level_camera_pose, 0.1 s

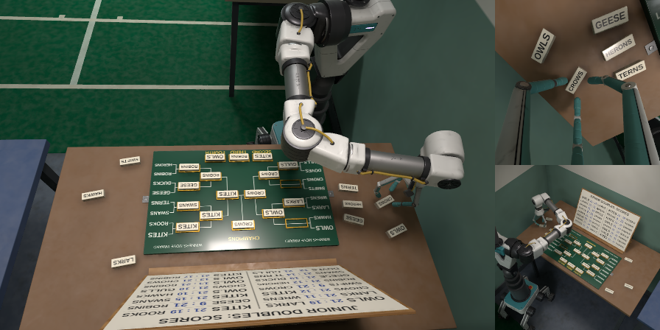R 541 897 416, 0 100 0, -46 0 89, 48, tips 0 -30 200, 26 15 199, -26 15 200. Base. Camera 1743, 7 87 50, 100 -8 0
R635724354500600500454500589048t500500500i500500500m500500500 B500500500

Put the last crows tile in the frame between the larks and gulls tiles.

R635725354500600500454500589048t500499500
